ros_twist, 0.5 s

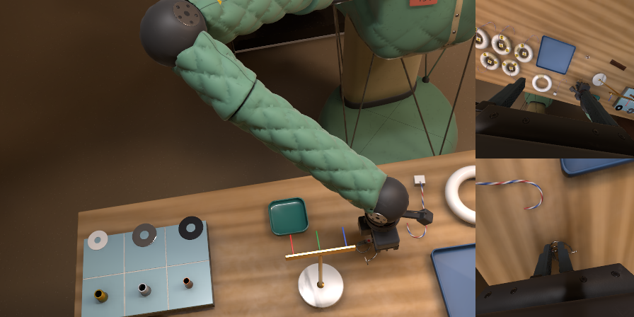R 667 -304 833, 2 2 -100, 100 -5 2, 13. L 806 -100 1235, 0 0 -100, 0 -100 0, 110. Camera 1071 -539 2025, -50 -2 -87, 18 97 -13

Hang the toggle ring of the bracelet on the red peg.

right_twist: {linear: {x: -0.016, y: 0.014, z: 0.144}, angular: {x: 0.22, y: -0.24, z: -0.57}}
right_gripper: {position: 0.011}
left_twist: {linear: {x: -0.001, y: 0.001, z: 0.001}, angular: {x: 0.00, y: 0.00, z: 0.00}}
left_gripper: {position: 0.110}
